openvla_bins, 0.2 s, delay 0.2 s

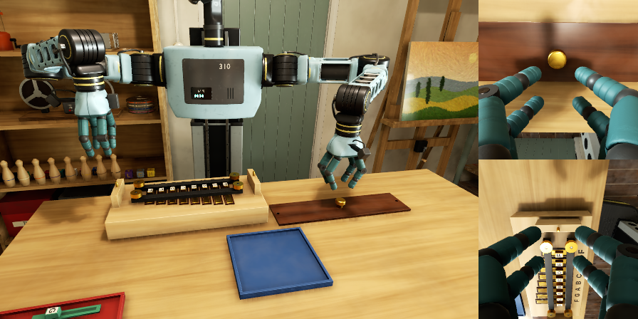R -324 -29 683, -1 92 40, -18 -40 90, 33, tips 19 -25 131, 19 25 131, -19 25 131, -19 -24 131. L 270 58 783, -1 91 40, -98 7 -18, 33, tips 19 25 131, 19 -25 131, -19 -24 131, -19 24 131. Base. Camera 442, 1 -92 -40

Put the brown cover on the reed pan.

128 128 128 128 128 128 75 128 128 128 128 128 128 128 128 128 128 128 128 128 140 133 128 128 128 76 128 128 128 128 128 128 128 128 128 128 128 128 128 128 128
